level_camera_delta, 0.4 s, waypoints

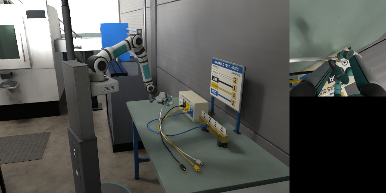R 190 709 1996, 65 71 26, 66 -70 27, 38, tips 0 28 100, 11 -5 145, 16 21 108, -16 22 108, -12 -3 145. Base. Camera 776, -1 30 95, 100 2 0

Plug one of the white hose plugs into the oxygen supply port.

R538509520498518505500t500500500i486503491m499500500r499500500l515500491 B500500500
